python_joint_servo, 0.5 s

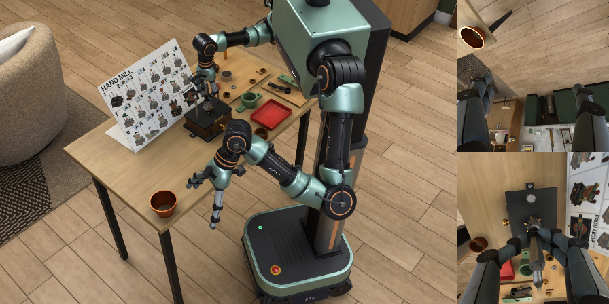R joints -18 33 124 31 -101 76, 322 -335 165, 1 -2 -100, 52 -85 2, 16, tips 0 -16 145, 12 16 146, -12 17 147. L joints 7 36 133 31 -108 -58, 469 333 351, 44 8 -89, -18 98 0, 126, tips 0 75 145, 12 -74 147, -12 -74 147. Torso joints 860. Base. Camera 569 1112 1382, -15 -67 -73, -97 24 -2
right.servo_j([-0.315, 0.580, 2.167, 0.536, -1.760, 1.335])
right.gripper.move(0.016)
right.move_thumb(0.000, -0.016, 0.145)
right.move_index(0.012, 0.016, 0.146)
right.move_middle(-0.012, 0.017, 0.147)
left.servo_j([0.125, 0.626, 2.314, 0.533, -1.883, -1.012])
left.gripper.move(0.126)
left.move_thumb(0.000, 0.075, 0.145)
left.move_index(0.012, -0.074, 0.147)
left.move_middle(-0.012, -0.074, 0.147)
torso.move(0.860)
base.move(0.000, 0.000, 0.000)

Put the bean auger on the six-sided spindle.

right.servo_j([-0.325, 0.545, 2.132, 0.496, -1.727, 1.300])
right.gripper.move(0.001)
right.move_thumb(0.000, -0.001, 0.139)
right.move_index(0.012, 0.004, 0.142)
right.move_middle(-0.012, 0.004, 0.142)
